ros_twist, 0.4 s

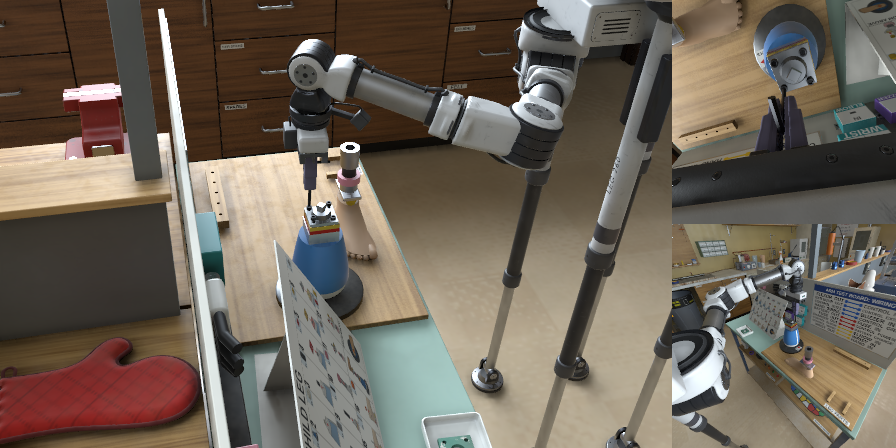R 755 170 1068, 0 -1 -100, 10 99 -1, 4. Base. Camera 988 1281 1865, -19 -76 -62, -97 23 3

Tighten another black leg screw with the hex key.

twist: {linear: {x: 0.000, y: 0.000, z: 0.002}, angular: {x: -0.01, y: 0.02, z: 2.11}}
gripper: {position: 0.000}
cmd_vel: {linear: {x: 0.000, y: 0.000}, angular: {z: 0.000}}
